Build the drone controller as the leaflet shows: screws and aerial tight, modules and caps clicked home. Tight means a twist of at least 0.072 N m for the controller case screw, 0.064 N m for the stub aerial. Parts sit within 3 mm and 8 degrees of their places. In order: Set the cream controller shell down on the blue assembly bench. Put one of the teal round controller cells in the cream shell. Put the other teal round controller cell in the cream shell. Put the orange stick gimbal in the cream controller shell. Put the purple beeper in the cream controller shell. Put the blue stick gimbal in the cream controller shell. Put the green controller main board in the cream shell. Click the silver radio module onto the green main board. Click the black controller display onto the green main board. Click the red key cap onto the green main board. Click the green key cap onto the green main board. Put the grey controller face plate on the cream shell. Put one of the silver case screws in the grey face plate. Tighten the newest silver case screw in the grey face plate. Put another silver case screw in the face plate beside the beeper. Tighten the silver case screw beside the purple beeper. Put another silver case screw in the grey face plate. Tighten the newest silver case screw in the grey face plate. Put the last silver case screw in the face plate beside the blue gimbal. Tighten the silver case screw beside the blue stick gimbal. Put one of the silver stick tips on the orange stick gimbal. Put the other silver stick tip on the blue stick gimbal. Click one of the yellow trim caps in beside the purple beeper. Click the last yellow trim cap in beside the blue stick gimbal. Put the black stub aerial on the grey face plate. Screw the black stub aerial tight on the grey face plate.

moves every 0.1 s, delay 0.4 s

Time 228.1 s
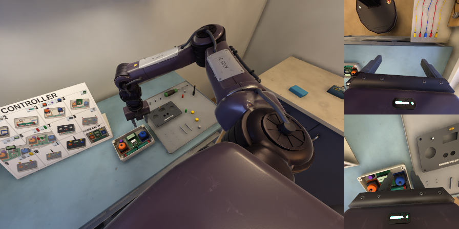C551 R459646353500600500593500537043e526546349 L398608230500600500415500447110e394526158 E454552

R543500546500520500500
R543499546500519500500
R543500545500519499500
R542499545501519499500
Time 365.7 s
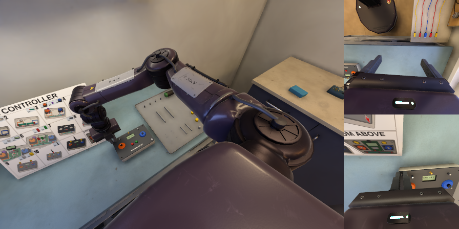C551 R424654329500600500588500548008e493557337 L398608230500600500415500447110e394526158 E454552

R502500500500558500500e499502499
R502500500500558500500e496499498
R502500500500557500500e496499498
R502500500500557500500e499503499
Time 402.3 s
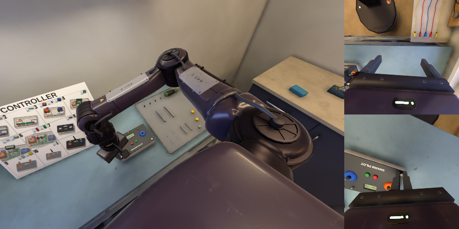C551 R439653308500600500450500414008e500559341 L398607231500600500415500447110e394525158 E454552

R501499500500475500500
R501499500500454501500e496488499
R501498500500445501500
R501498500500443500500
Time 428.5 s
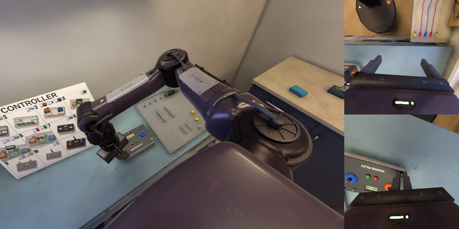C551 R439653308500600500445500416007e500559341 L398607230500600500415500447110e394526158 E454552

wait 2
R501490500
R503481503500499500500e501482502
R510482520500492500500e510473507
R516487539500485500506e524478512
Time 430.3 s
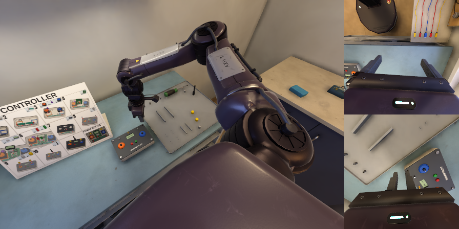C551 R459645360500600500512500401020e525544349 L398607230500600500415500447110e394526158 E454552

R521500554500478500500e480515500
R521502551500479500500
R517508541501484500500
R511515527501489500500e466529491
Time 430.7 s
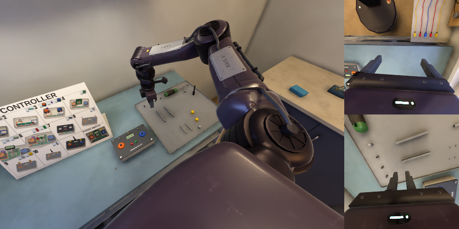C552 R468645385500600500543500410020e526544349 L398607230500600500415500447110e394526158 E454552

R506516513501494500500e475527491
R502513502e486518494
R502506499
hold
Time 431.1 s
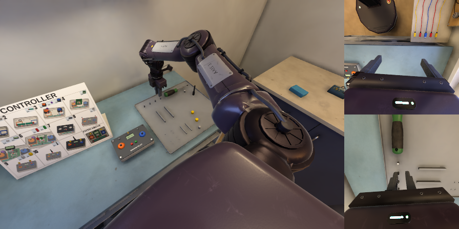C552 R477647407500600499568500427020e516551347 L398607230500600500415500447110e394526158 E454552

R501499498
hold
hold
hold
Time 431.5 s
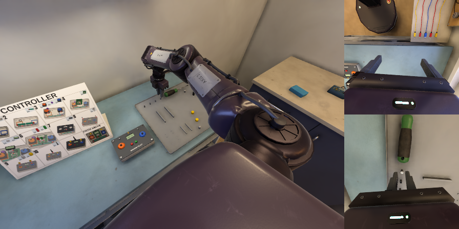C552 R478654410500600500572500430020e510559345 L398608230500600500415500447110e394526158 E454552

R501498496
hold
hold
hold
R502504496
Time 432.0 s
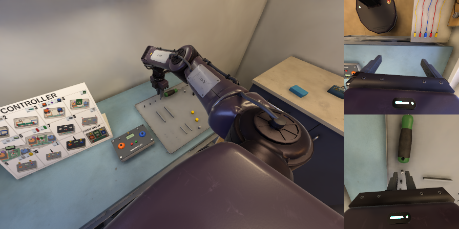C552 R478654410500600500572500430020e510559345 L398608230500600500415500447110e394526158 E454552

R502509496
R502510497
R501508497
hold
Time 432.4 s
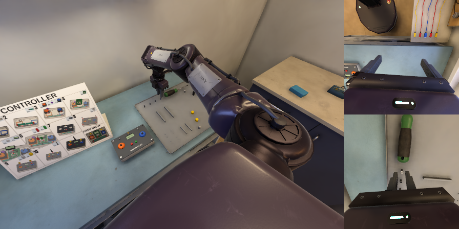C552 R478654410500600500572500430020e511559345 L398608230500600500415500447110e394526158 E454552

hold
R501498498500499500480
hold
hold
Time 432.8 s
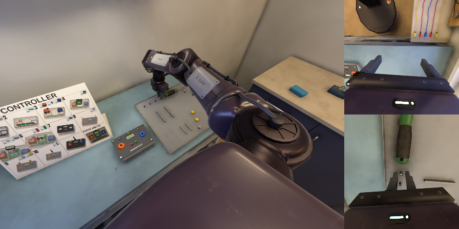C552 R478658409500600500572500430020e510561345 L398608230500600500415500447110e394526158 E454552

hold
hold
hold
hold
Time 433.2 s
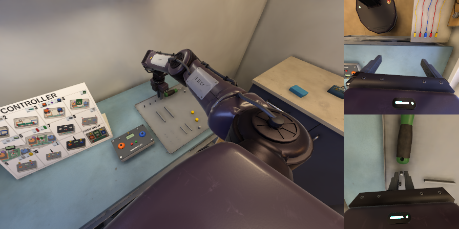C552 R478658410500600500572500431009e509562344 L398608230500600500415500447110e394526158 E454552

hold
R502489498
R501479496501498500500
R499475489500487500500
R497475482500474500500
R494481476500464500500e519480504
R492489473500457500500e515490501
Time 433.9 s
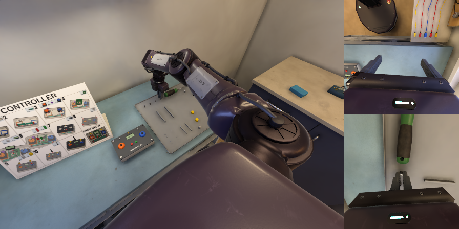C552 R478656410500600500572500431008e510560345 L398608230500600500415500447110e394526158 E454552

R490496472500453499500 Le499499503
R490499471500453500500
R491499471499453500500
R491498472499453500500e503495500
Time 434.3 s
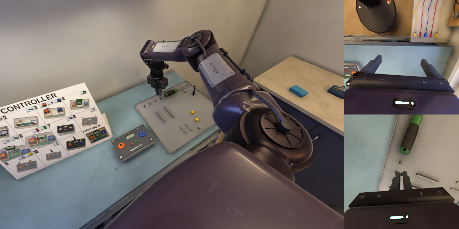C552 R476647403500600501592500461008e520549348 L398608230500600500415500447110e394526158 E454552

R491499471500453500500e502500500
R491499472500453500500
R491499472500453500500e500498500
R491500472500453500500e499501500
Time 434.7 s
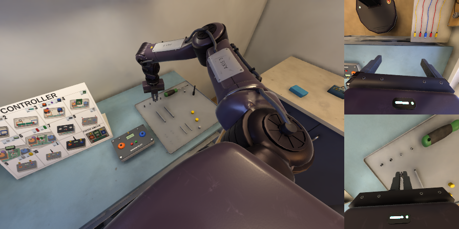C552 R472646391500600500595500532008e526545349 L398608230500600500415500447110e394526158 E454552

R491500472500453500500e495496499
R490499472500453500500
R491499472500453500500e492497499
R491499472499453500500e492499499
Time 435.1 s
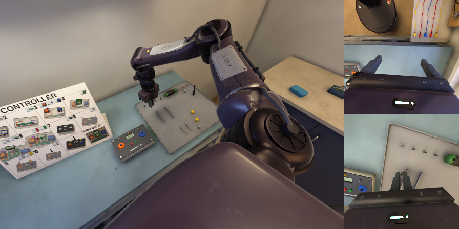C552 R467645379500600501549499587008e528544349 L398608230500600500415500447110e394526158 E454552

R491500472499453500500e491498499
R491500473500454500500e489494498
R492501475500458500500
R494503480500466500500
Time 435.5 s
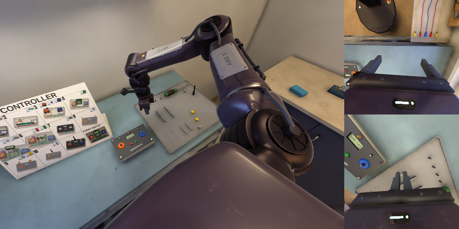C551 R463645367500600501479499598008e527542348 L398607230500600500415500447110e394526158 E454552

R496506487500478500500
R499509493500489500500
R501506497500496500500
R501502500500499500500
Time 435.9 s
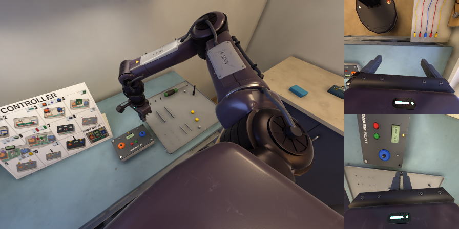C551 R458646355500600500421500561008e523539348 L398607230500600500415500447110e394526158 E454552

hold
R501499499
R501499499
R501501501
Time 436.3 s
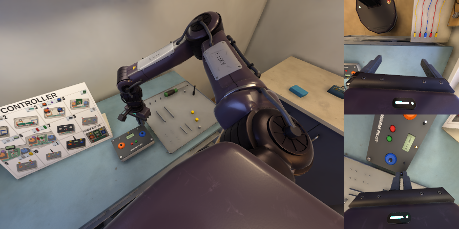C551 R457649351500600500409500542008e521540347 L398607230500600500415500447110e394526158 E454552

R501504502
R500506501
R501505500
R501503499
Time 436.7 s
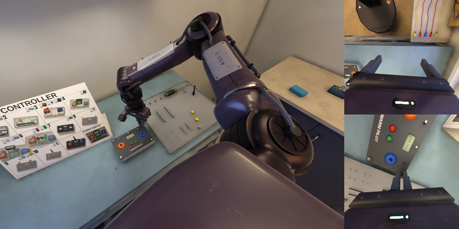C551 R457649351500600500409500542008e520540347 L398607230500600500415500447110e394526158 E454552

hold
R501499500500499501500
hold
R501499499500500500500
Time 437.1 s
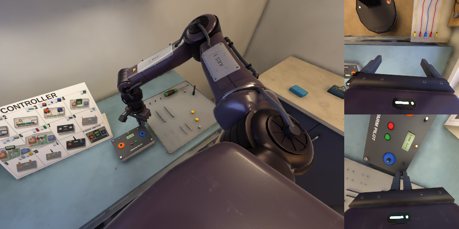C551 R457651352500600500409500542008e520541347 L398607230500600500415500447110e394526158 E454552

R501500499
R501502500
R501504500500504500500
R501503499500523500500
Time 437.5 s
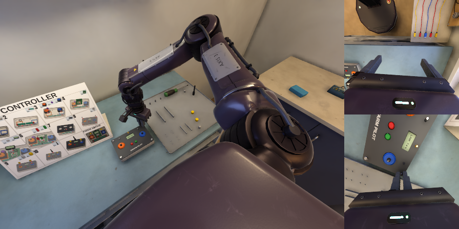C551 R457652352500600500409499541008e520541347 L398607230500600500415500447110e394526158 E454552

R501501499500543500500
R501502499500552500500
R501501499500554501500
R501501499500554501500e503509501
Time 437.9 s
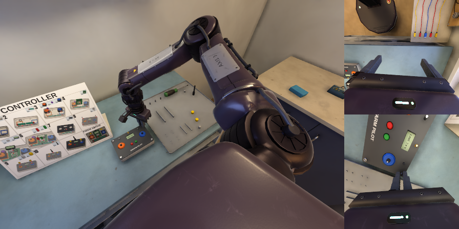C551 R457652352500600500412500548008e519542348 L398607230500600500415500447110e394526158 E454552

R501501499500554500500
R500501499500554500500
R500501499500554500500
R500501499500554500500
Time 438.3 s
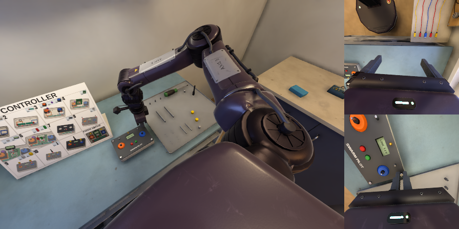C551 R457652352500600500472500596008e522547348 L398607230500600500415500447110e394526158 E454552

R500501499500554501500
R500501499500555501500
R500501499500554500500e499510500
R500501499500554500500 Le500499502
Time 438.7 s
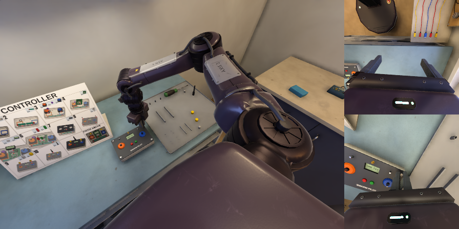C551 R457653352501600500551500586008e523551349 L398608230500600500415500447110e393526158 E454552

R500501499500554500500
R500501500500554500500
R500501500500554501500
R500501500500554501500
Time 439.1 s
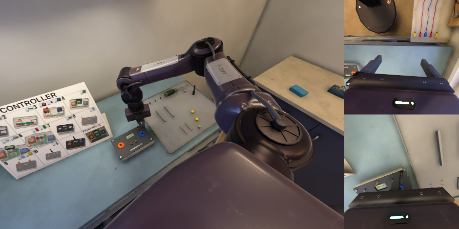C551 R457651352500600500598500521008e525554349 L398607231500600500415500447110e394525158 E454552

R500501500500554500500e499506499
R500501500500554500500e497498500
R500501500500554501500
R500501500500554500500e501505499
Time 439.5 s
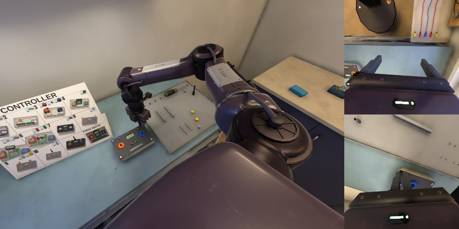C551 R457652352500600500582500442008e526559349 L398607231500600500415500447110e394526158 E454552

R501501500500554500500e497499500
R501501500500554501500
R501501500500554501500e498500500
R501501500500554500500
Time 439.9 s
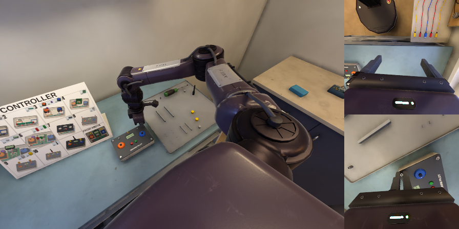C551 R457652352500600500513500401008e526560349 L398607231500600500415500447110e394526158 E454552

R501501500500550500500e499504499
R501501500500531500500
hold
hold
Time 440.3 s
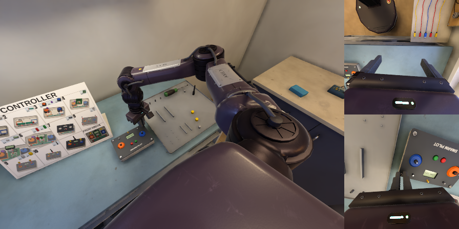C551 R457652352500600500436500423007e527560349 L398607231500600500415500447110e394526158 E454552

hold
R501501499500500501510
R501501499500500501507
hold
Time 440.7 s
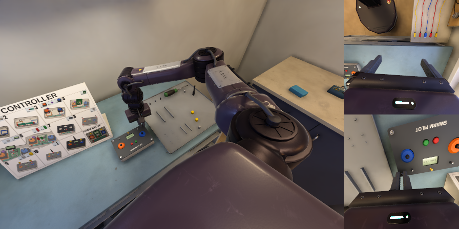C551 R457653352500600500412500452007e527561349 L398608231500600500415500447110e394526158 E454552

hold
hold
hold
R501499500500487500500
R501498500500463499500
